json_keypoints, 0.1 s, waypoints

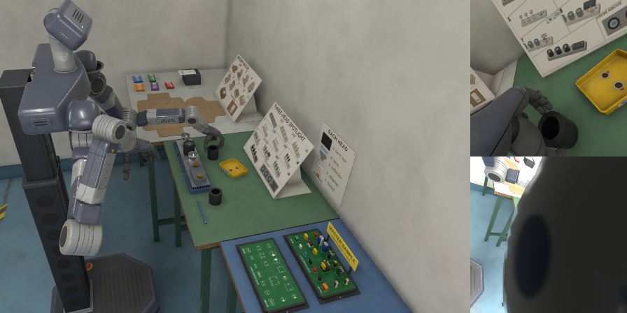R 211 -231 367, 0 0 -100, 68 73 1, 96, tips 15 -12 123, 21 106 124, 4 106 125, -13 107 122, -28 104 102. L 611 259 59, 0 0 -100, -97 -26 0, 65, tips 15 -7 124, 24 -87 125, 6 -87 125, -10 -40 66, -21 -39 60. Base. Camera 163 -1233 1106, 29 77 -57, 95 -31 7
{"right": {"points": [210.6, -231.8, 487.0, 171.8, -274.0, 366.6, 250.5, -188.8, 367.3], "thumb": [15.0, -12.1, 123.0], "index": [21.1, 105.7, 124.2], "middle": [4.0, 106.3, 125.3], "ring": [-12.5, 106.7, 121.6], "little": [-28.1, 104.4, 102.2]}, "left": {"points": [611.3, 259.0, 178.8, 569.9, 248.2, 58.9, 652.1, 269.9, 58.8], "thumb": [15.1, -6.9, 124.3], "index": [23.5, -87.1, 125.4], "middle": [6.4, -86.8, 125.2], "ring": [-10.0, -40.1, 66.5], "little": [-20.9, -39.1, 59.7]}, "base": [0.0, 0.0, 0.000]}

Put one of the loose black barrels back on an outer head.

{"right": {"points": [210.3, -232.7, 487.7, 171.4, -274.3, 367.1, 250.7, -189.6, 368.2], "thumb": [14.9, -12.0, 123.1], "index": [21.1, 105.6, 124.3], "ring": [-12.6, 106.7, 121.6]}, "left": {"points": [611.0, 258.9, 170.8, 570.2, 248.3, 50.8, 651.8, 269.9, 50.9], "thumb": [15.2, -6.6, 124.3], "index": [23.6, -86.9, 125.4], "middle": [6.4, -86.6, 125.2], "ring": [-10.1, -41.0, 66.2], "little": [-21.5, -39.1, 60.0]}, "base": [-0.3, 0.5, 0.001]}
